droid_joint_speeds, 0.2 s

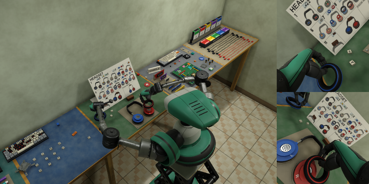R joints 109 52 -101 117 63 -63 59, 523 -110 95, 1 0 -100, 97 25 0, 11, tips 15 32 124, 24 57 126, 6 58 126, -10 41 60, -21 41 54. L joints 109 39 -111 69 92 -43 17, 696 220 74, 1 0 -100, -96 26 -1, 12, tips 14 -32 124, 23 -59 125, 6 -59 126, -10 -41 61, -22 -40 55. Torso joints 220. Base. Camera -373 787 1426, 53 -49 -70, -68 -73 0

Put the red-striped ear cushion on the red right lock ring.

[-0.07, -0.08, -0.03, 0.01, -0.10, -0.02, 0.11, 1.00, 0.000, 0.000, 0.000, 0.000, 0.000, 0.000, 0.000, 0.000, 0.000, 0.000, 0.000, 0.000, 0.000, 0.000, 0.000, 0.00, -0.01, 0.00, -0.01, 0.00, 0.00, 0.00, 1.00, 0.000, 0.000, 0.000, 0.000, 0.000, 0.000, 0.000, 0.000, 0.000, 0.000, 0.000, 0.000, 0.000, 0.000, 0.000, 0.000, 0.000, 0.000, 0.00]
